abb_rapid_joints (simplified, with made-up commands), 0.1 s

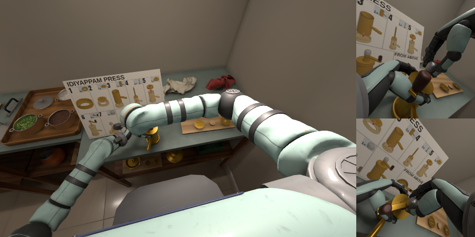R joints 64 15 -73 101 77 -133 154, 409 34 164, 0 0 -100, 96 -29 0, 16, tips 13 22 105, 20 51 106, 5 51 105. L joints 10 28 -32 97 94 -32 24, 411 43 113, -11 -93 -34, -99 12 0, 56, tips 13 -3 105, 20 -74 106, 5 -71 105. Torso joints 363. Base. Head -13 54. Camera 77 -14 662, 55 -13 -83, -22 -98 1
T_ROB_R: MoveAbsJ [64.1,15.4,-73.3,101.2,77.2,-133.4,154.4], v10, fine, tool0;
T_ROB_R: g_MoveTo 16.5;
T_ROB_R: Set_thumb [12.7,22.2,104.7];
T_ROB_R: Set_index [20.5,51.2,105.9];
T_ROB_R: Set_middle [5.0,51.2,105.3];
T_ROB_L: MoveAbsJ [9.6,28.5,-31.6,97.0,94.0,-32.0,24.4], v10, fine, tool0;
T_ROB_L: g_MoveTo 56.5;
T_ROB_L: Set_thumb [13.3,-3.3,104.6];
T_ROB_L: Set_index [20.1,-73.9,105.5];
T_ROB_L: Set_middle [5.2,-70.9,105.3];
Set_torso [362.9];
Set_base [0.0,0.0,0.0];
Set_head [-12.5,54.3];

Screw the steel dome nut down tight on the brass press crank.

T_ROB_R: MoveAbsJ [64.1,15.5,-73.4,101.3,77.1,-133.4,154.4], v10, fine, tool0;
T_ROB_R: g_MoveTo 21.5;
T_ROB_R: Set_thumb [12.6,19.1,104.7];
T_ROB_R: Set_index [20.5,54.2,105.9];
T_ROB_R: Set_middle [5.0,54.3,105.4];
T_ROB_L: MoveAbsJ [9.6,28.3,-31.8,97.0,93.5,-31.9,24.6], v10, fine, tool0;
T_ROB_L: g_MoveTo 41.8;
T_ROB_L: Set_thumb [13.5,-19.7,104.2];
T_ROB_L: Set_index [18.7,-62.2,105.2];
T_ROB_L: Set_middle [5.5,-65.2,105.0];
Set_base [0.1,0.0,0.0];
